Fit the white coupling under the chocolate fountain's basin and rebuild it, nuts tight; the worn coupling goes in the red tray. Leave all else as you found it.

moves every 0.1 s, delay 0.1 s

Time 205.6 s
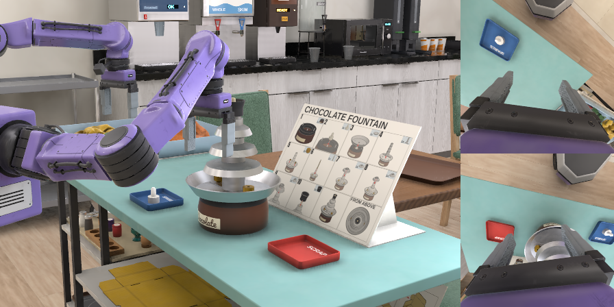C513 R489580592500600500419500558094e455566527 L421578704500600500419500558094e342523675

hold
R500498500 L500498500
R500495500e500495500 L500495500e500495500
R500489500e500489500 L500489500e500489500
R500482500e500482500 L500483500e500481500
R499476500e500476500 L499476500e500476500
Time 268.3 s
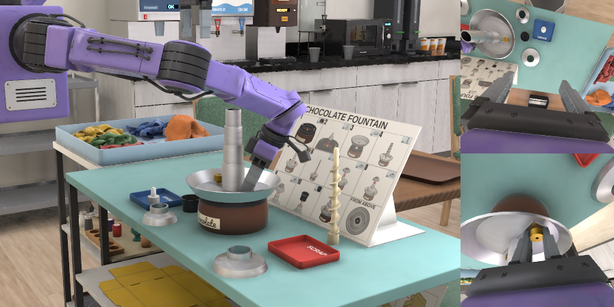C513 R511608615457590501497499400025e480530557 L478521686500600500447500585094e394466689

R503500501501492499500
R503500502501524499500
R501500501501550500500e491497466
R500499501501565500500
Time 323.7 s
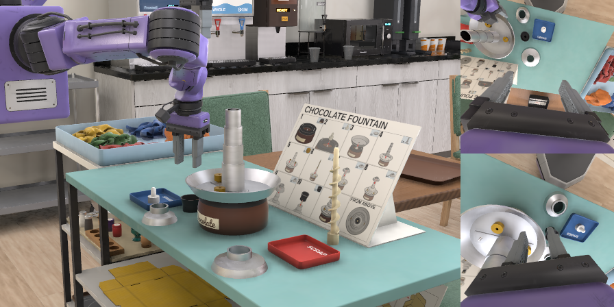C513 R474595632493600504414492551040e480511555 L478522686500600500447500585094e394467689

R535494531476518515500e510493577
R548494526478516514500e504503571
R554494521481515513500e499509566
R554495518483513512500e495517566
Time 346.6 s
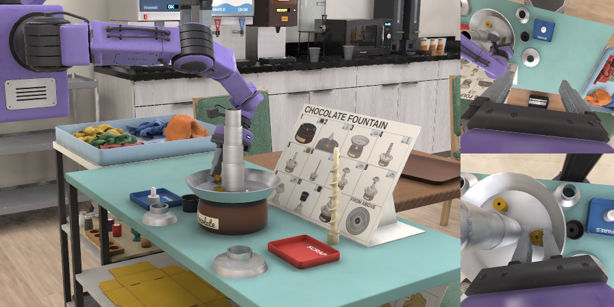C513 R494608642476587456412500547025e480523595 L478522687500600500447500585094e394466689

R502499501500425500500
R502499501500426500500e505502481
R501499501499429500500
R501499502499431500500e506506468
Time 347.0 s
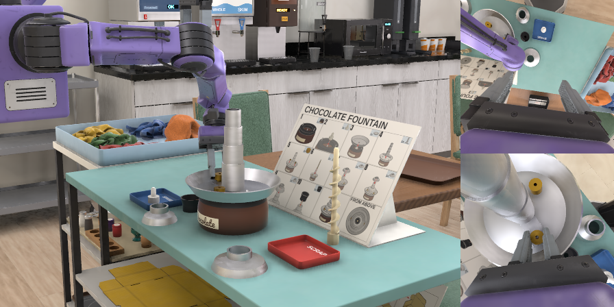C513 R495607641517587453406500467025e482523591 L478522686500600500447500585094e394467689

R501499502499433500500
R501499502500435500500e504507456
R501500501499441500500
R501500501500450500500
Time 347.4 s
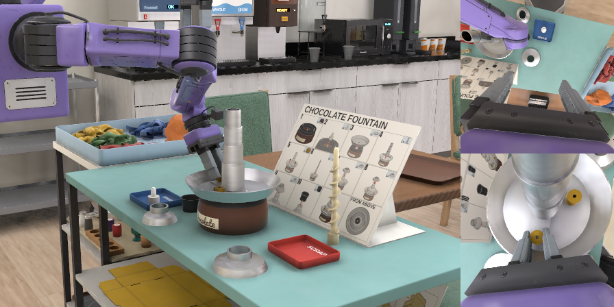C513 R495607642544587477454500411025e483524578 L478521686500600500447500585094e394466689

R500500501500467499500
R500500500500482499500e499504484
R500500500
hold
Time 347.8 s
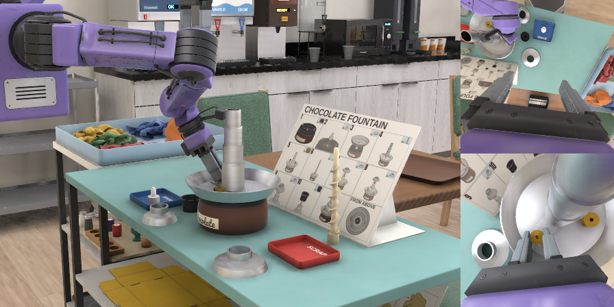C513 R495607642549587495489500401025e483525570 L478522686500600500447500585094e394466689

hold
R500500500500500500500
hold
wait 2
R500500500500513500511
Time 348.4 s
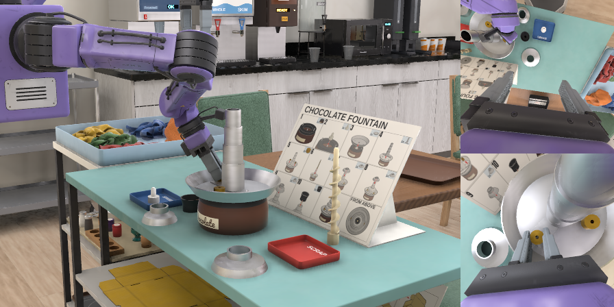C513 R495607642549587495490500401025e483525570 L478522687500600500447500585094e394466689

R499499500500527500500
R499499499500545500500e500497538
R498499500500558500500
R498499500500567500500e495497549
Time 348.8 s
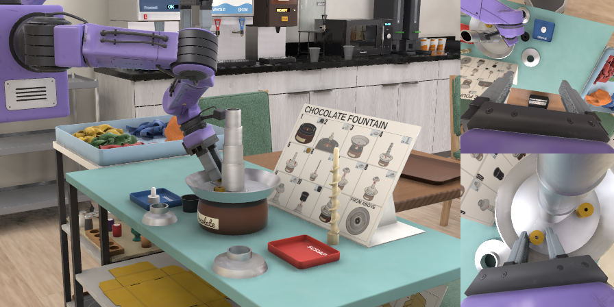C513 R495607642543587476451500413036e483524580 L478522686500600500447500585094e394466689

R498499500499571500500 Le500500500
R498499499499573500500
R497500499500573500500
R498499500500573500500e495498520
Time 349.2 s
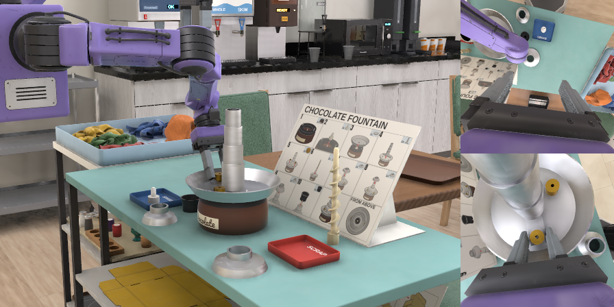C513 R495608641513587451403500475036e481523593 L478522687500600500447500585094e394466689

R498499501500573500500
R497500500500573500500e500502499
R497500501500571500500
R498500500500562500500
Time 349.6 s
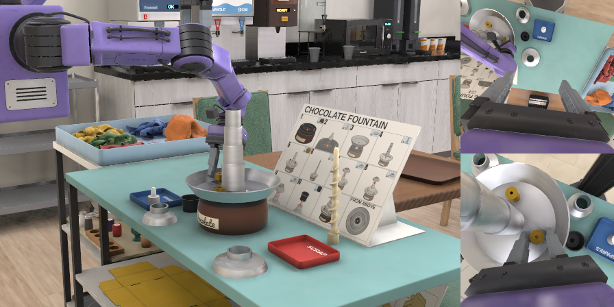C513 R494607642474587458416501554036e481523595 L478522687500600500447500585094e394466689

R499500500500548500481e505502482
R500500500501520500500
R500500500501492500500
R501500499500464500500
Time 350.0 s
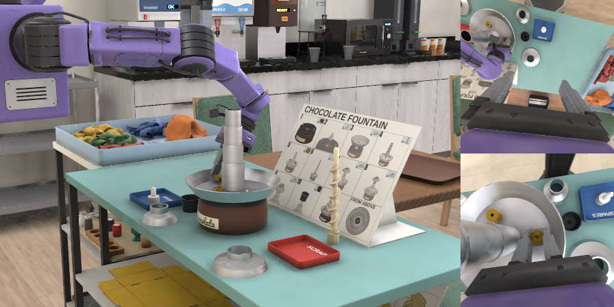C513 R494607642461587470439500579025e482523591 L478522686500600500447500585094e394466689

R502499499500446500500e496500516
R502499500500435500500
R502499500500431501500e499501506
R502499501500431500500
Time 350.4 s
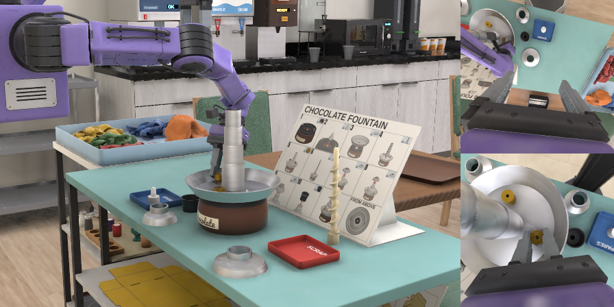C513 R494607641487587452403500526025e480523595 L478522687500600500447500585094e394466689

R502499501500432500500e503500489
R501499501499434500500e505502480 Le500499500
R501499501499435500500
R501499502499437500500e506505467
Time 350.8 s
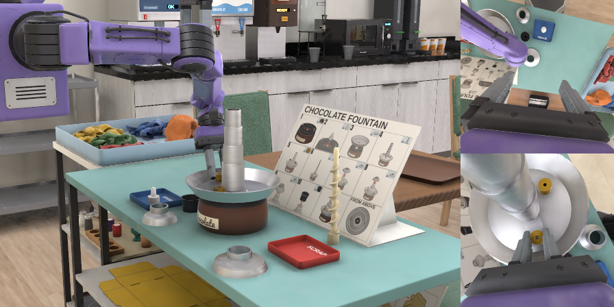C513 R495607641524587456412500452025e482523590 L478522686500600500447500585094e394466689

R500499502500438500500
R500499502499439500500e504506457
R500499502499441500500
R500500502499447500500e500505454
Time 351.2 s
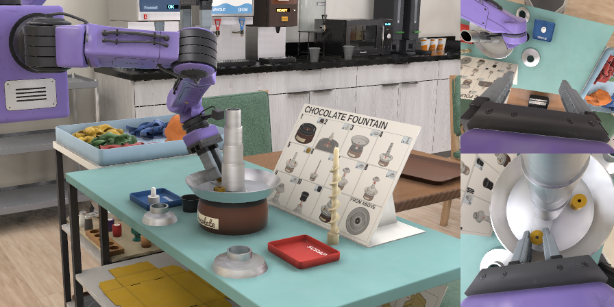C513 R495607642547587482464501407025e483525577 L478521686500600500447500585094e394466689

R500500501499458500511
R499499501499485500500
R499499500499513500500
R499499500500542500500e501499535
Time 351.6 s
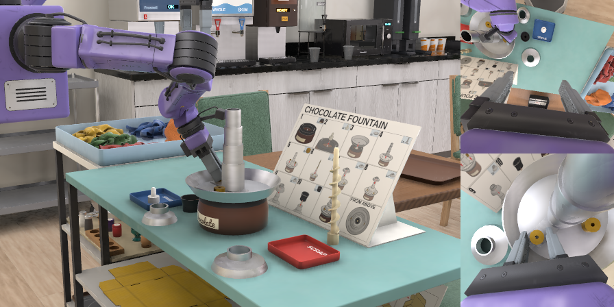C513 R495607642550587495491500400036e483525570 L478521686500600500447500585094e394466689

R498499499500560500500
R498499499500571500500e496497554
R498499499500575500500 Le500500500
R498500499500577500500
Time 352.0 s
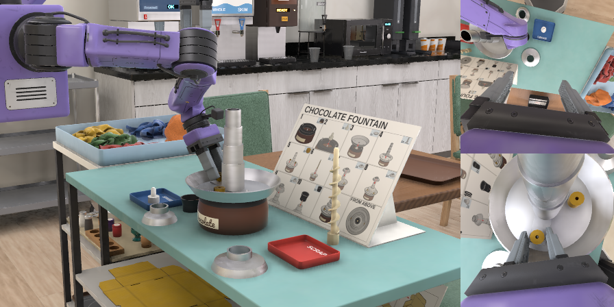C513 R495607642534587464427500431036e482524586 L478521687500600500447500585094e394465689

R497500499500577500500
R498499500500577500500e494496525
R498499501500577500500
R497500501500577500500e499503501
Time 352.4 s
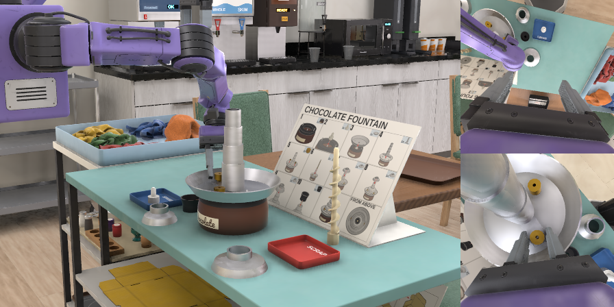C513 R494607642495587450401500511036e481523595 L478521687500600500447500585094e394466689

R497500500500574500500
R498500500501566501500
R499500500501551501481e505499480
R500500500500521501500
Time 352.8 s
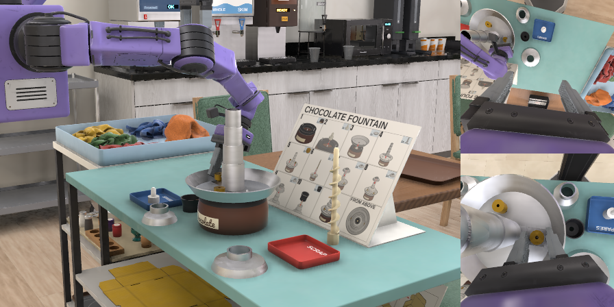C513 R494607642462587468436500577026e481523591 L478522686500600500447500585094e394466689

R501499500500489500500
R501499499500459500500e496501513
R502499500500440500500
R502499500500429500490e497500509
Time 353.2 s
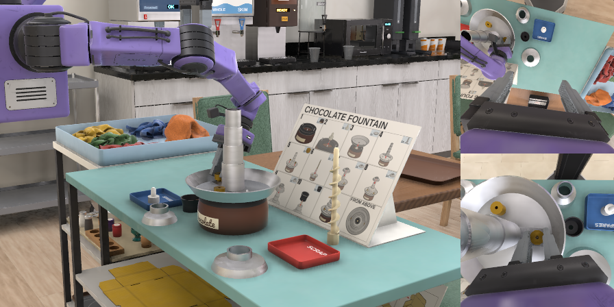C513 R494607642472587459417500556025e481523594 L478521687500600500447500585094e394466689

R502499501500425500500
R502499501500425500500e503502490
R502499501500426500500 Le500502500
R501499502500429500500e506504473
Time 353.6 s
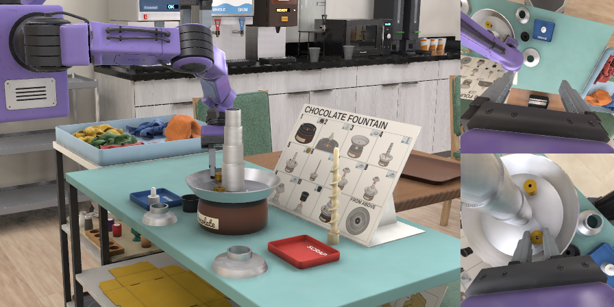C513 R495607641512587452403500477025e481523593 L478522686500600500447500585094e394467689

R501499502500431500500
R501499502500432500500e505508461
R500499502500434500500
R500499502500441500500
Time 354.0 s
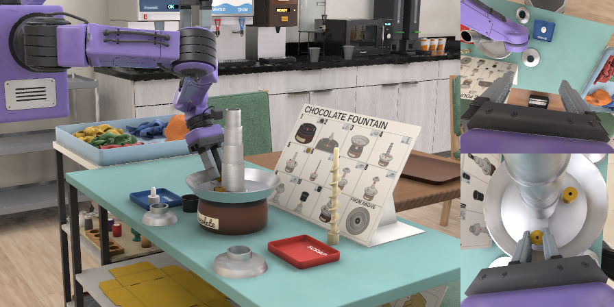C513 R495607642542587474447500415025e483525581 L478521686500600500447500585094e394466689

R500500501500451500500e500505458
R500500501500467500500
hold
hold
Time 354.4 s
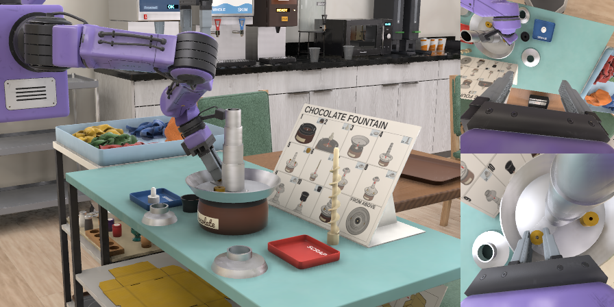C513 R495607642549587494488500401025e483526570 L478522686500600500447500585094e394466689

hold
hold
hold
R499499500500512500511
R499499500500526500500
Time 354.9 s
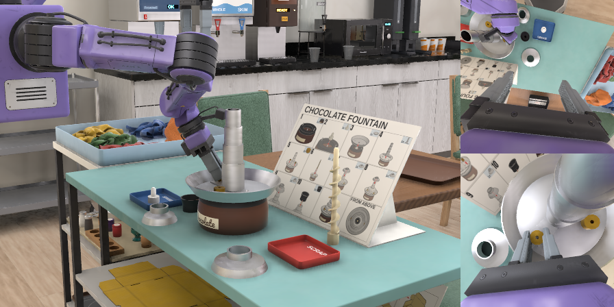C513 R495607642549587494487500401028e483526570 L478522686500600500447500585094e394466689

R498499499500545500500e500498539
R498499499500559500500
R498499500499568500500e496495548
R498499500499571500500
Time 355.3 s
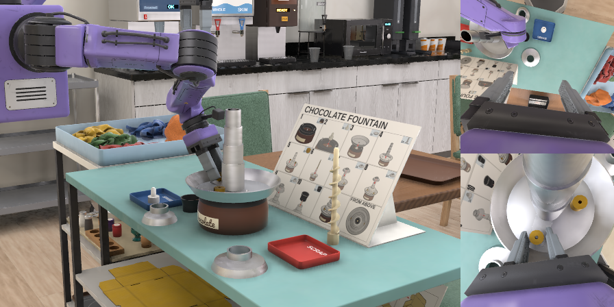C513 R495607642538587468435500424036e483525583 L478522687500600500447500585094e394466689

R498499500499573500500e493496538
R498498500500573500500
R498499499500573500500e495499518
R497500500500573500500
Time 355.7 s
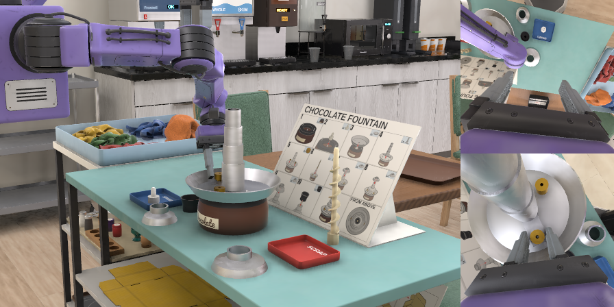C513 R495607642502587450400500495036e481523594 L478521687500600500447500585094e394466689

R498500500500573500500e500502498
R498500501500571500500
R499500501500562500500e504502481
R499500501500548500481
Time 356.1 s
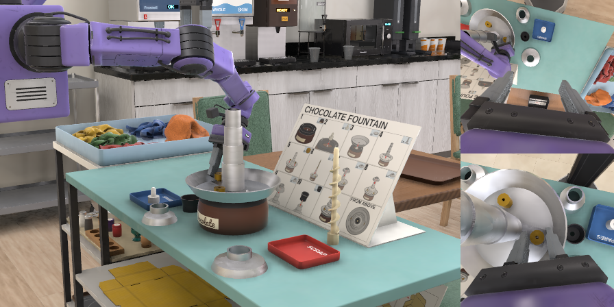C513 R494607642466587463427500568036e481523593 L478522687500600500447500585094e394466689

R499500500500520500500
R500500500500492500500
R501500499500464500500e497502514
R501499499500445500500
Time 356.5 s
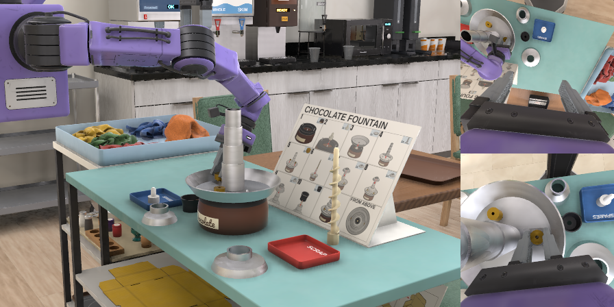C513 R494607642464587466431500573025e481523592 L478522686500600500447500585094e394466689

R502499499500435500500e497500510
R502499500500431500500
R502499500500431500500e501500496
R502499501500431500500 Le500500500
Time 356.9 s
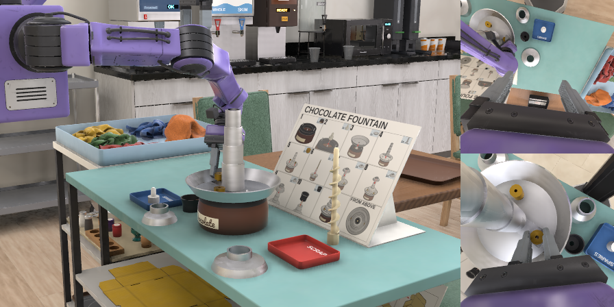C513 R494607641497587450400500507025e481523595 L478522687500600500447500585094e394466689

R501499501500433500500
R501499501499435500500e506503472
R501499501499437500500 Le500501500
R501499501499438500500e505506461
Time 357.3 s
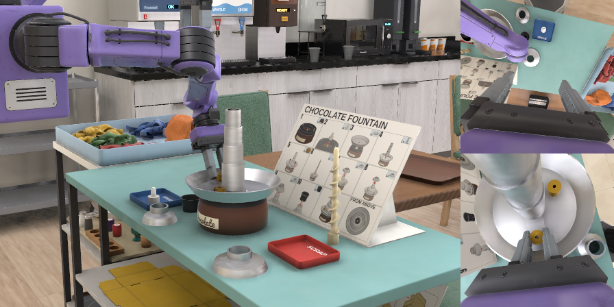C513 R495607642531587461422500438025e482524587 L478522687500600500447500585094e394467689

R501499502499439500500
R500499502499440500500e501508454
R500500501499447500500
R500500501499458500511
